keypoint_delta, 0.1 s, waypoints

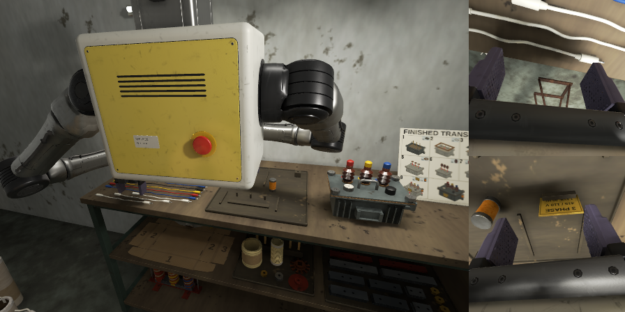R 41 455 942, 0 100 -1, -98 0 20, 82. L -463 513 887, 0 100 0, 98 0 -22, 94. Base. Camera 573, -1 38 92, 100 4 0

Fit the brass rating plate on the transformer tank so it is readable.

R478529508500500496502500506 L500499500501501499501501499 B500500500
